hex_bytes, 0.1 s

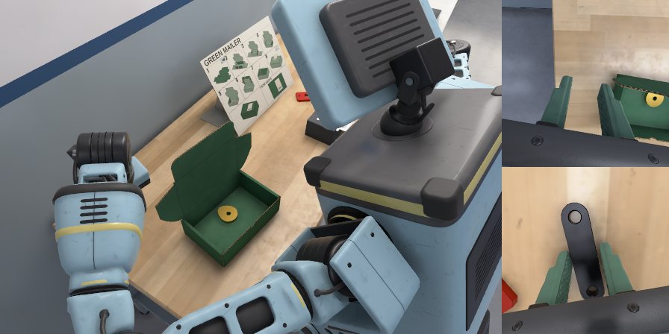R 383 817 1110, 8 98 21, 95 -1 -30, 33. L -269 566 387, -19 97 18, 69 0 73, 30. Base. Camera 834, 0 75 66, 100 0 0

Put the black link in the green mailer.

800800800800800800FFF800800800800800800B97800800800
